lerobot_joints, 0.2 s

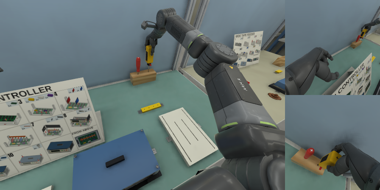R joints 104 33 -82 41 80 -69 8, 707 -343 223, 0 0 -100, 100 1 0, 36, tips 15 22 124, 24 73 125, 6 73 125, -9 40 58, -21 40 53. L joints 111 59 -86 65 131 -77 4, 546 314 304, -22 -60 -77, -94 33 0, 30, tips 15 -15 124, 15 -78 126, 6 -44 74, -10 -40 66, -22 -38 59. Torso joints 266. Base. Camera 102 -32 499, 65 -29 -71, -38 -92 2
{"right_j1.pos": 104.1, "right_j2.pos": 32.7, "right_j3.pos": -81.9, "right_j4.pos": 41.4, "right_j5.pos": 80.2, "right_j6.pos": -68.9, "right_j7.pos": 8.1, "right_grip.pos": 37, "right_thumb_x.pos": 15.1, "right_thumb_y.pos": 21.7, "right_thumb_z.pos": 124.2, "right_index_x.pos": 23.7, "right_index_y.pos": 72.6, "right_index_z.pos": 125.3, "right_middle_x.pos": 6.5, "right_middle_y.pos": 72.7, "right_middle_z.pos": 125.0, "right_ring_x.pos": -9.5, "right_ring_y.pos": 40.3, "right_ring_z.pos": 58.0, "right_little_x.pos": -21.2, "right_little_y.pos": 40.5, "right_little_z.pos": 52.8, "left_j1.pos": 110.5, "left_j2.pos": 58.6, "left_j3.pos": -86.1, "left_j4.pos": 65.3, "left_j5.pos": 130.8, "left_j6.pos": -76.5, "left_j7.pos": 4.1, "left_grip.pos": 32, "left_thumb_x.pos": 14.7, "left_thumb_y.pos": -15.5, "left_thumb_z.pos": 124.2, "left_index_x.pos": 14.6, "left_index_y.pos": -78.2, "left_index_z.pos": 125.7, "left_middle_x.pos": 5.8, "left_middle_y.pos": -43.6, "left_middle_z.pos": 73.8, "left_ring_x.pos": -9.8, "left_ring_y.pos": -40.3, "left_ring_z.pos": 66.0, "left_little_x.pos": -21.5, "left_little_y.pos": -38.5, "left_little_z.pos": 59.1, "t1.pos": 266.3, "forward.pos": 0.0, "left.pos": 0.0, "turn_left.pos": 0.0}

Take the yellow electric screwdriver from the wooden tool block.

{"right_j1.pos": 106.4, "right_j2.pos": 30.7, "right_j3.pos": -81.1, "right_j4.pos": 37.7, "right_j5.pos": 80.3, "right_j6.pos": -71.1, "right_j7.pos": 6.2, "right_grip.pos": 22, "right_thumb_x.pos": 17.1, "right_thumb_y.pos": 45.7, "right_thumb_z.pos": 117.2, "right_index_x.pos": 22.7, "right_index_y.pos": 59.6, "right_index_z.pos": 122.3, "right_middle_x.pos": 5.5, "right_middle_y.pos": 60.7, "right_middle_z.pos": 121.1, "right_ring_x.pos": -9.6, "right_ring_y.pos": 41.2, "right_ring_z.pos": 56.4, "right_little_x.pos": -21.2, "right_little_y.pos": 41.6, "right_little_z.pos": 51.4, "left_j1.pos": 110.6, "left_j2.pos": 58.5, "left_j3.pos": -86.1, "left_j4.pos": 65.3, "left_j5.pos": 130.8, "left_j6.pos": -76.6, "left_j7.pos": 4.1, "left_grip.pos": 32, "left_thumb_x.pos": 14.7, "left_thumb_y.pos": -14.9, "left_thumb_z.pos": 124.2, "left_index_x.pos": 14.5, "left_index_y.pos": -78.0, "left_index_z.pos": 125.7, "left_middle_x.pos": 5.8, "left_middle_y.pos": -44.1, "left_middle_z.pos": 73.2, "left_ring_x.pos": -9.8, "left_ring_y.pos": -40.4, "left_ring_z.pos": 65.9, "left_little_x.pos": -20.9, "left_little_y.pos": -38.8, "left_little_z.pos": 58.9, "t1.pos": 266.5, "forward.pos": 0.0, "left.pos": -0.1, "turn_left.pos": 0.0}
